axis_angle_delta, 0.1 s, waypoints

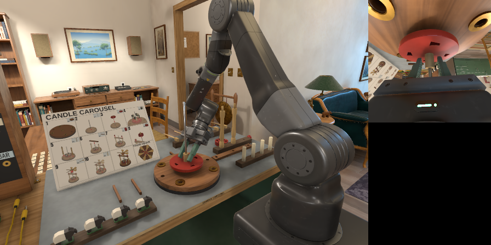R 471 84 951, -19 66 -73, -96 -27 0, 38. Base. Camera -129 443 1319, 82 -49 -31, -53 -85 -4

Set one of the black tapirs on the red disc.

position: 0.1 -0.4 0.4; rotation: 0.16 -0.95 -0.27 0.4
base: 0.0 0.0 0.0
